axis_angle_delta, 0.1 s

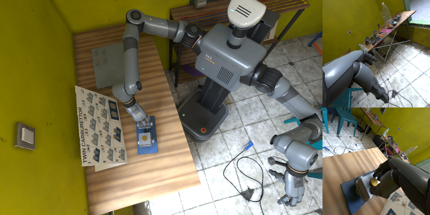R 555 -161 148, 1 0 -100, 20 98 0, 28, tips 17 24 124, 26 69 124, 6 69 125, -13 40 66. L 423 509 239, 1 0 -100, -64 -77 0, 96, tips 17 13 122, 29 -106 123, 6 -107 125, -18 -107 121. Base. Camera 710 148 1064, -27 -28 -92, -65 75 -3

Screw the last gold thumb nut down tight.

right position: -0.2 0.1 -0.3; rotation: -0.02 0.02 1.00 25.3; gripper: 2.8; thumb: 0.0 0.0 0.0; index: 0.0 0.0 0.0; middle: 0.0 0.0 0.0; ring: 0.0 0.0 0.0
left position: 0.0 0.1 0.0
base: 0.0 0.0 0.0
